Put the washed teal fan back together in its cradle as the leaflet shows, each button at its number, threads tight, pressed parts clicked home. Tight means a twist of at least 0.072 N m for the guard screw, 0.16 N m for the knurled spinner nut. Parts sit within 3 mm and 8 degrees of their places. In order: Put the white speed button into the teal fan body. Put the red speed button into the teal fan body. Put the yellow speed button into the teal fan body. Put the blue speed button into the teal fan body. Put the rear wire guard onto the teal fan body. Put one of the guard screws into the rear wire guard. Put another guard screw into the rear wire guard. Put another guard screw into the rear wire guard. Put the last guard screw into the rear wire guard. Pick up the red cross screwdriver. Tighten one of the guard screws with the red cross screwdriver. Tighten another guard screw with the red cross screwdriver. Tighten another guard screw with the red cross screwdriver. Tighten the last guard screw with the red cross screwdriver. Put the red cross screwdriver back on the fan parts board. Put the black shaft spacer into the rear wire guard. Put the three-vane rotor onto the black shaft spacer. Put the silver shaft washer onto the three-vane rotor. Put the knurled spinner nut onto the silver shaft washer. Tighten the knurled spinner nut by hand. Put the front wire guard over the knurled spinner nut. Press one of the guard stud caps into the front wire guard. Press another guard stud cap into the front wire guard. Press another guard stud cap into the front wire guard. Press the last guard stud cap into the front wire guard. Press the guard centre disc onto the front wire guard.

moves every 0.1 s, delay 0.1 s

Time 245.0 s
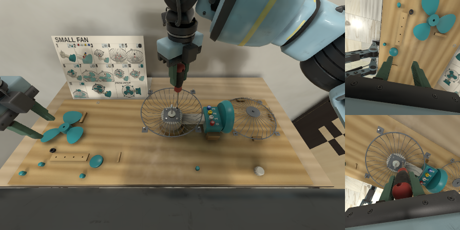C555 R507567330499600501578500562032e575527298 L413575294500600500502500600046e358543245 E500555

hold
hold
R500502500500524500500
R501502501500548500500
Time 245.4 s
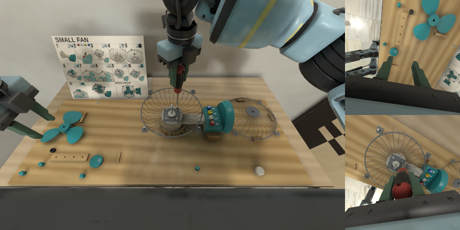C555 R507568330499600501578500562032e576528298 L413575294500600500502500600046e358543245 E500555

R501502501500558500500
R501503501499559500500e501496500
R501503500500560500500
R501503500500560500500
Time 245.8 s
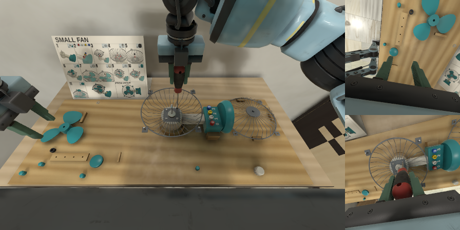C555 R507568330500600501600500490032e576526298 L413575294500600500502500600046e358543245 E500555

R501502500500559500500
R501502500500559500500
R501502500500559500500e500494499
R501502499500560500500
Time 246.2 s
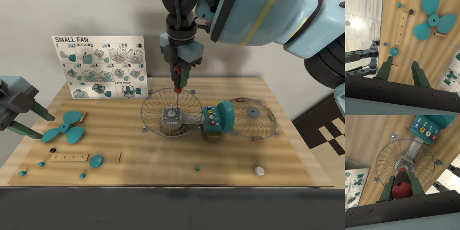C555 R507568330501600501565500424032e576525298 L413575294500600500502500600046e358543245 E500555

R500502499500560500500
R500502499499559500500
R500502500499559500500
R500502499499559500500e501493498
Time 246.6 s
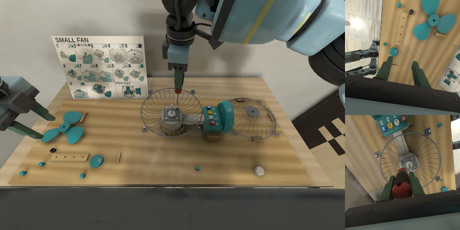C555 R507568330501600500473500404032e576523298 L413575294500600500502500600046e358543245 E500555

R500502499500559500500
R499502499500560500500
R499502500499559500500
R499502500499559500500
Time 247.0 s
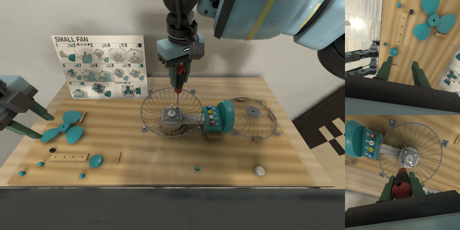C555 R507568329500600499414500449032e576519297 L413575294500600500502500600046e358542245 E500555

R499502500499559500500
R499502500500560500500
R499502500500560500500
R499502501499555500500e500491497
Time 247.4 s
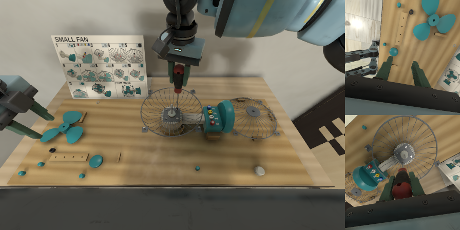C555 R507568329500600499406500533032e576517296 L413575294500600500502500600046e358542245 E500555

R499502501499535500500
R500502500500513500500
hold
hold
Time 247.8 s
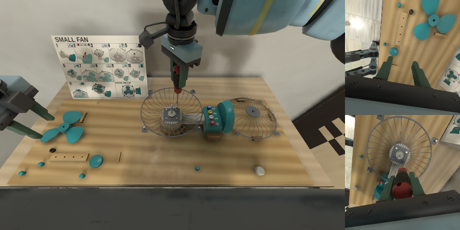C555 R507568329499600499444500583032e576514295 L413575294500600500502500600046e358543245 E500555

R500499500
R500495500500496500500
R500495500500476500500
R501497500500454500500
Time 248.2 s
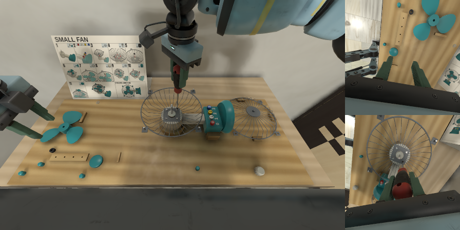C555 R507568329499600500444500583032e576514295 L413575294500600500502500600046e358542245 E500555

R501500500500444500500
R501499500500442500500
R501500500500442500500
R501500500501441500500e500503501
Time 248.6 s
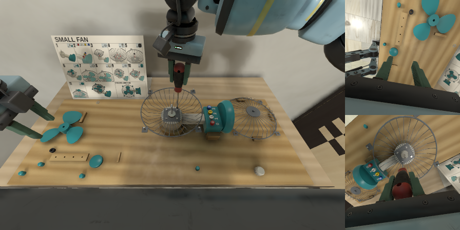C555 R507567329500600499402500520032e576518296 L413575294500600500502500600046e358542245 E500555

R500500500501441500500
R501500500501441500500
R501500501500441500500
R501499502500441500500
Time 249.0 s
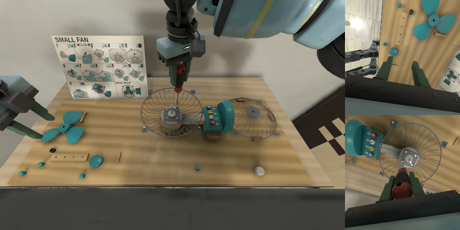C555 R507567329501600499422500438032e576520297 L413575294500600500502500600046e358542245 E500555

R500500501500441500500
R499500500501441500500
R499500500501441500500
R500500501500442500500e498501501
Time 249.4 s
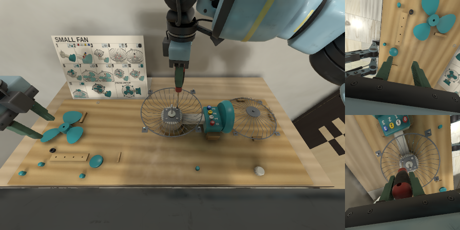C555 R508567330501600500498500400032e576523297 L413575294500600500502500600046e358542245 E500555

R500500501500441499500
R499499501501441500500
R499500500500441500500
R499500500500441500500
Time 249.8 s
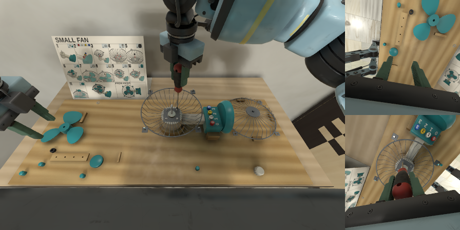C555 R507567330501600501567500426032e575525298 L413575294500600500502500600046e358543245 E500555

R499500500500441500500
R499500500501441500500
R499500500501441500500
R499501499500445499500
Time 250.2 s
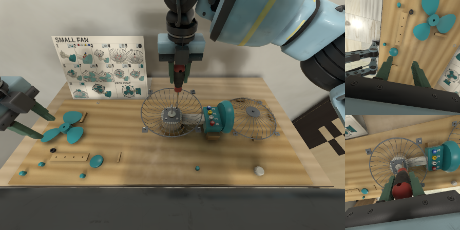C555 R507567330500600501599500515032e575527298 L413575294500600500502500600046e358543245 E500555

R499503499500466499500
R500505500500488500500
hold
hold
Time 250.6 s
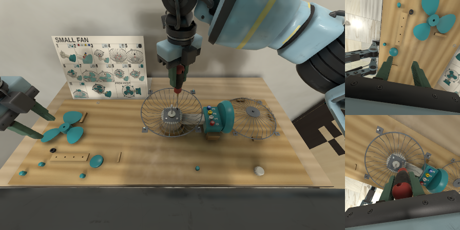C555 R507568330500600501578500562032e575529299 L413575294500600500502500600046e358543245 E500555

R500501500500500500500
hold
R500501500500504500500
R500501500500524500500e502496499
R500502501500546500500
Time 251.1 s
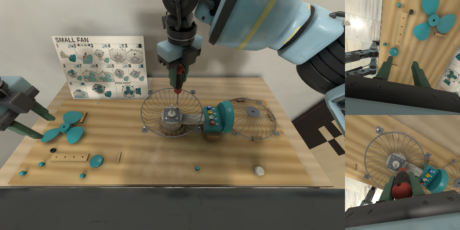C555 R507568330500600501579500561032e575529299 L413575294500600500502500600046e358543245 E500555

R501502501500557500500
R501502501500559500500
R501503500500559500500
R501503500500559500500
